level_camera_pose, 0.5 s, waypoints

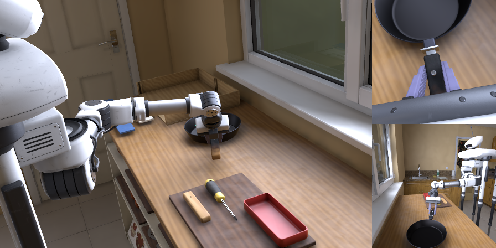R 16 699 1419, 1 84 54, 100 -1 -1, 29. Base. Camera 760, -5 40 91, 99 12 0
R504675605501584554600499499029 B500500500

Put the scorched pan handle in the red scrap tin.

R504675593500584555600499501000
